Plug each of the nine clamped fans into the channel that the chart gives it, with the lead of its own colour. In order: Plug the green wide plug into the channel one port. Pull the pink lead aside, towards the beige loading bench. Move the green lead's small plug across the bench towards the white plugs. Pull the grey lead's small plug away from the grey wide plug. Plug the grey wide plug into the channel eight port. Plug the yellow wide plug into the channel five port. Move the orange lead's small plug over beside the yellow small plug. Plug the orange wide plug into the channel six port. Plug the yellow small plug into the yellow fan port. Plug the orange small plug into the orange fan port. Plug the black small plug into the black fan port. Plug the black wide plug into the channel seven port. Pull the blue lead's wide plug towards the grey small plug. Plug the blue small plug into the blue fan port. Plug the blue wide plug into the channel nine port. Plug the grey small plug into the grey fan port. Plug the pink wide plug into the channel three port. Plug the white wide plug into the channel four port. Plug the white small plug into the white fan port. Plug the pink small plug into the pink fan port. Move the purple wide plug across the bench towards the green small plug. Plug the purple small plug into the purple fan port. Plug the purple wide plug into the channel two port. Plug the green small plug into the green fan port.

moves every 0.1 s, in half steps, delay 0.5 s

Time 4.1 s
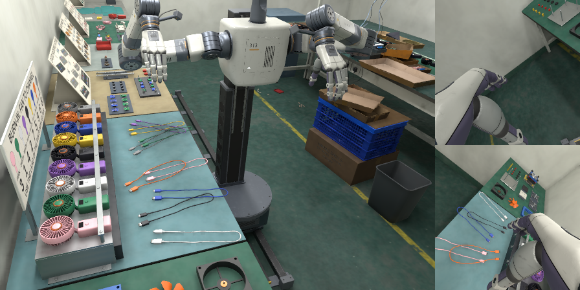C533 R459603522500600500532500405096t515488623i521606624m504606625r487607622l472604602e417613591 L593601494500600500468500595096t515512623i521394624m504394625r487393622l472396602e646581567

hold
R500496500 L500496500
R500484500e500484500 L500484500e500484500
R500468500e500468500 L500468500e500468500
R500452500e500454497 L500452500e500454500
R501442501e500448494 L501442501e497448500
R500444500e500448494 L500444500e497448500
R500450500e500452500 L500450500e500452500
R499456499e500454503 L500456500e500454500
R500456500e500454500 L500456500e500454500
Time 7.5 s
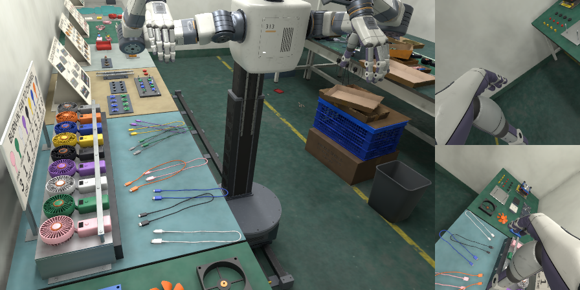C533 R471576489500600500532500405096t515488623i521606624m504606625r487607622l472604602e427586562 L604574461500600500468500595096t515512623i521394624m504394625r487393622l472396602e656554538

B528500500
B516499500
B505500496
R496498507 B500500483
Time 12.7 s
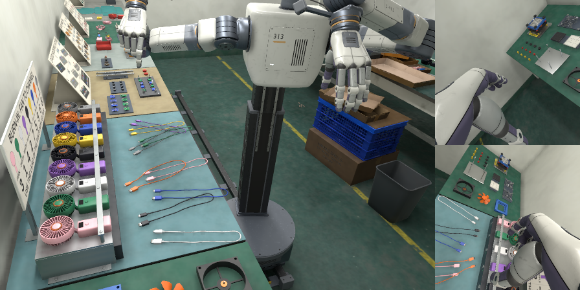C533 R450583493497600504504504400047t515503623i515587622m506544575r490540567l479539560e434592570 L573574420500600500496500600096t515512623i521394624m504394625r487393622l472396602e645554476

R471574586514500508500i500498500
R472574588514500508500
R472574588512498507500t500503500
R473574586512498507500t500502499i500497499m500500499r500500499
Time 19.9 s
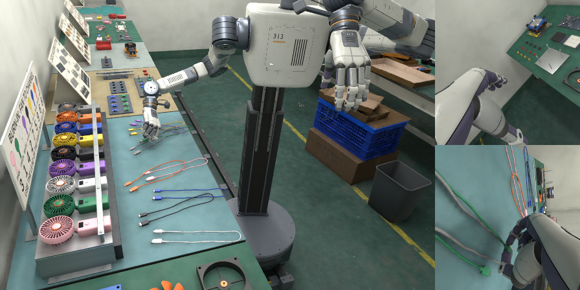C533 R436691550456582464563500422004t518534606i519560608m506545563r490542556l478541551e508627619 L573574421500600500496500600096t515512623i521394624m504394625r487393622l472396602e644554476

R571472413498506499500e501498503
R574482410498506499500e501516492
R574488410498506499500e502530479
R575490408e501542472
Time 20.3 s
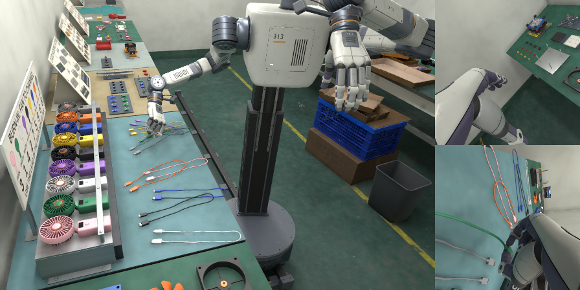C533 R443680541455582466561500421004t518533607i518560608m506545563r490543556l478542551e510623623 L573574421500600500496500600096t515512623i521394624m504394625r487393622l472396602e644554476

R574492410500504500500e504552460
R575494408500506500500e504560451
R571496407e498562445
R569502406498506499500e484558441
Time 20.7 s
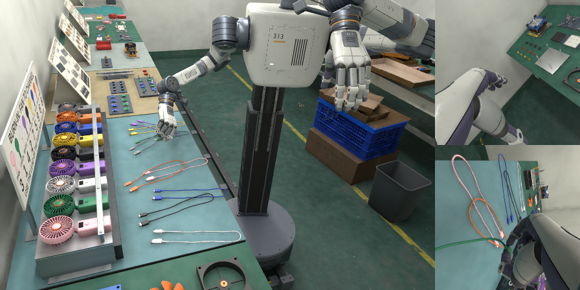C533 R457674524453582467557500418004t518533607i518560608m506545563r490543556l478542551e510622624 L573574421500600500496500600096t515512623i521394624m504394625r487393622l472396602e645554476

R566506404500506500500e475558432
R567510402500506500500e472558424
R565510402500506500500t501511494i502489494e471558416
R564512403i502490495e469554410
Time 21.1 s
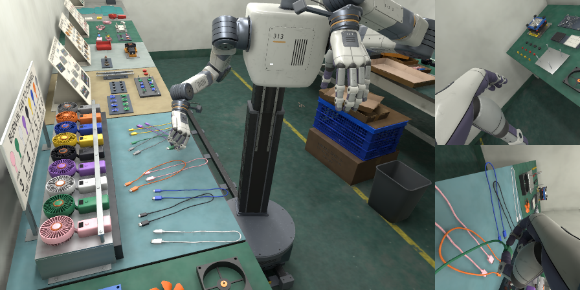C533 R471673507452582469554500416004t518533607i518560608m506545563r490543556l478542551e511631616 L573574421500600500496500600096t515512623i521394624m504394625r487393622l472396602e644554476

R564512403500506500500t501509495i502491495e468548403
R563512401t500509495e462542396
R557512398498506499500t501510495i502490495e459536388
R547512396498506499500t501512494i502488494e453528382
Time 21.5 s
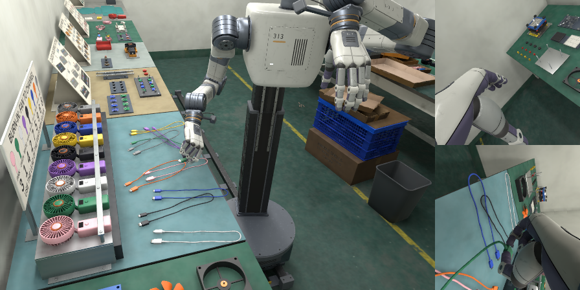C533 R484674488451582471551500414004t518533607i518560608m506545563r490543556l478542551e508643603 L573574421500600500496500600096t515512623i521394624m504394625r487393622l472396602e644554476

R538512392500506500500t501514492i502487492e468522377
R530510391500504500500t502516491i503485491e498518379
R527512388500504500500t502518489i503483489e506512381
R525512387498506499500t503520488i504482488e504504382
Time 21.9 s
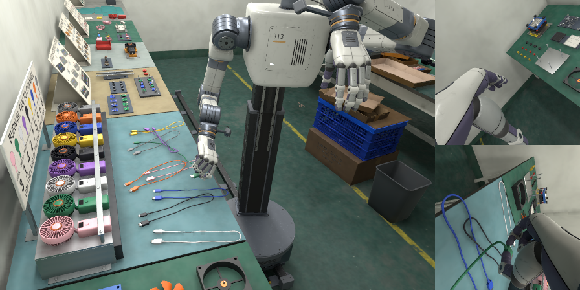C533 R496677470450582472548500412004t517533606i519560608m506545563r490543556l478542551e502652585 L573574421500600500496500600096t515512623i521394624m504394625r487393622l472396602e644554476

R524512386498506499500e506496385
R518512388498506499500e511490389
R499514393498506499500
R473516401500506500500
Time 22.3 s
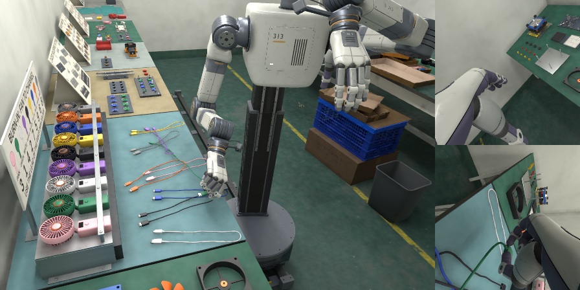C533 R503679449448582475544500410004t517533606i518560608m506545563r490543556l478542551e497657562 L573574421500600500496500600096t515512623i521394624m504394625r487393622l472396602e645554476

R436520426500506500500
R407522453498506499500
R389522475498506499500
R383518484
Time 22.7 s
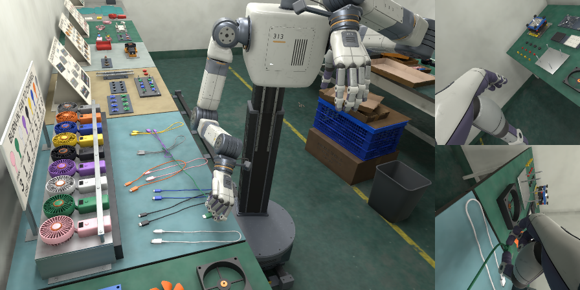C533 R507681427447582476540500408004t517534606i519560608m506545563r490543556l478542551e498657539 L573574421500600500496500600096t515512623i521394624m504394625r487393622l472396602e644554476

R383514493498504499500t503518489i503483489
R383508499t502514493i502487493m500501499r500500499
R386502511t501509495i501491495
R389496519
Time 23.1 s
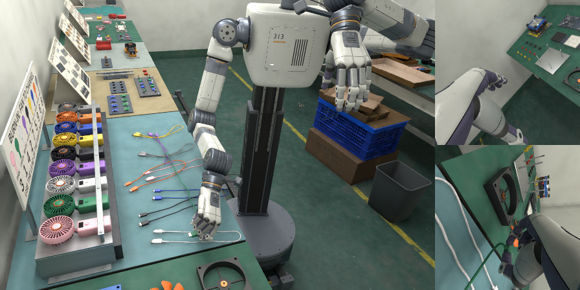C533 R494685414446582479536500407004t517534606i519560608m506545563r490543556l478542551e496653526 L573574420500600500496500600096t515512623i521394624m504394625r487393622l472396602e645554476

R405494524
R427494518m500499501
R458496510
R483500504
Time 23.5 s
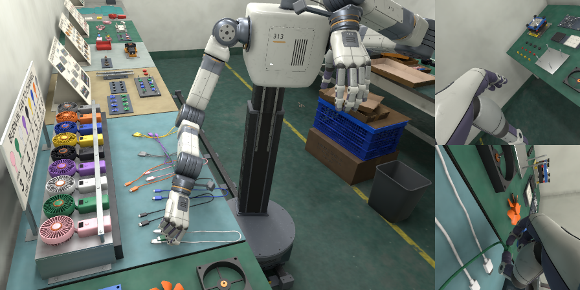C533 R472688413446582480534499406004t517534606i518560608m506546562r490543555l478542551e485650526 L573574421500600500496500600096t515512623i521394624m504394625r487393622l472396602e645554476

hold
R500500500
hold
hold
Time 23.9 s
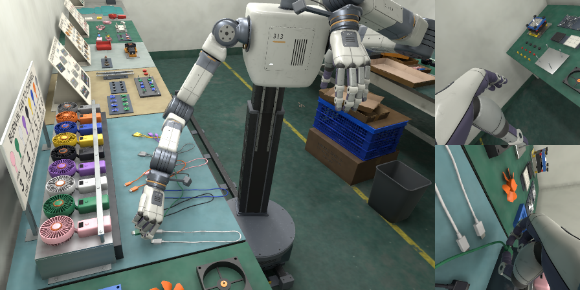C533 R455687416446582479534499406004t517533606i518560608m506545562r490543555l478542551e474645530 L573574421500600500496500600096t515512623i521394624m504394625r487393622l472396602e645554476

R492516499
R485532495501502503500
R479540493
R483534493499502502500
